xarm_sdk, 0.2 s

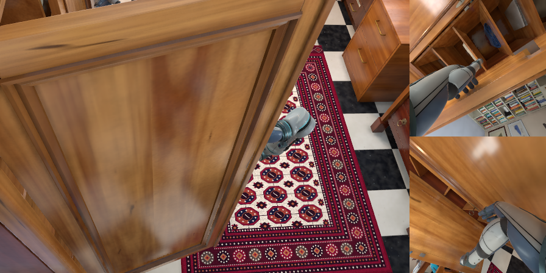R 369 -123 1207, -3 98 -17, 99 0 -15, 93, tips 15 -10 122, 21 103 119, 4 105 123, -13 105 119, -28 101 98. L 310 618 1274, 82 58 -1, -57 81 -11, 0, tips 64 -96 80, 23 -75 108, 4 -78 113, -12 -73 108, -31 -65 94. Camera 768 928 2255, -35 -38 -86, -84 53 10
right.set_servo_cartesian([369.4, -122.5, 1207.3, -137.9, -76.7, 48.8])
right.set_gripper_position(850)
right.move_thumb(14.8, -9.7, 122.0)
right.move_index(21.3, 103.4, 119.1)
right.move_middle(3.9, 105.1, 122.9)
right.move_ring(-12.5, 105.4, 119.5)
right.move_little(-28.3, 101.5, 98.4)
left.set_servo_cartesian([309.6, 618.0, 1274.2, -95.1, 83.7, -59.9])
left.set_gripper_position(0)
left.move_thumb(64.2, -96.0, 80.0)
left.move_index(22.5, -75.2, 107.7)
left.move_middle(4.4, -77.8, 113.4)
left.move_ring(-12.3, -73.1, 107.9)
left.move_little(-31.3, -64.8, 94.4)

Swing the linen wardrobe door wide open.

right.set_servo_cartesian([369.6, -122.3, 1207.3, -137.9, -76.7, 48.9])
left.set_servo_cartesian([318.3, 668.9, 1273.3, -89.5, 83.3, -49.2])
left.move_thumb(64.1, -96.1, 80.2)
left.move_index(22.9, -75.0, 107.5)
left.move_middle(4.4, -77.2, 113.7)
left.move_ring(-13.3, -73.1, 108.9)
left.move_little(-30.9, -64.9, 94.3)
